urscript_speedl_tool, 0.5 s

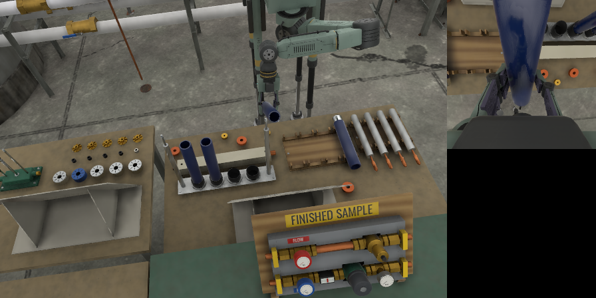R 40 1082 1003, -6 95 -30, -100 -8 -6, 46. Base. Camera 2007, -11 79 60, 99 13 0

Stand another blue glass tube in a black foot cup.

speedl(in_tool([0.088, 0.164, 0.060, -0.10, 0.65, 0.20]), a=5)
rq_move(179)
set_base([0.000, 0.000, 0.000])
